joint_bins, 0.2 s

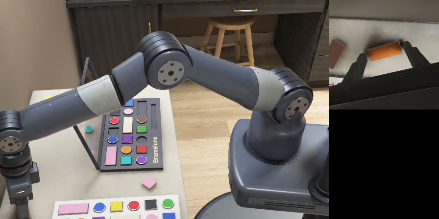R joints -27 66 35 0 72 -5, 659 307 22, 11 6 -99, 52 -85 0, 77. Torso joints 409. Base. Camera 252 829 781, 10 -76 -64, -99 -13 -1

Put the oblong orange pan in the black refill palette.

128 129 128 128 127 128 179 128 128 128 128
